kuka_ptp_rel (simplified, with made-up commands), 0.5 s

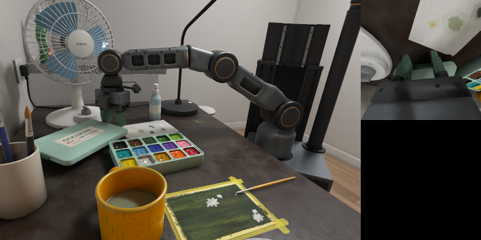R joints 55 53 44 0 84 -54, 410 -499 36, 0 0 -100, 2 100 0, 44. Torso joints 249. Camera 936 -61 298, -87 -34 -35, -39 92 7

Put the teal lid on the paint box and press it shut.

PTP_REL {A1 -1.79, A2 -9.75, A3 11.06, A4 -0.02, A5 -1.30, A6 6.94}
GRIP(34.5)
